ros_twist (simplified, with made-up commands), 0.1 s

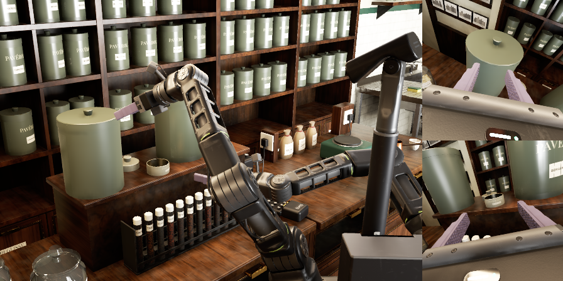R 388 426 304, 46 89 0, 89 -46 0, 102. L 282 657 537, 39 80 -46, 90 -44 1, 55. Camera -1006 340 907, 94 5 -33, 5 -100 0

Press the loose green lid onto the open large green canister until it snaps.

right_twist: {linear: {x: 0.000, y: 0.000, z: 0.000}, angular: {x: 0.00, y: 0.00, z: 0.00}}
right_gripper: {position: 0.102}
left_twist: {linear: {x: -0.024, y: -0.058, z: -0.003}, angular: {x: 0.00, y: 0.00, z: 0.00}}
left_gripper: {position: 0.055}
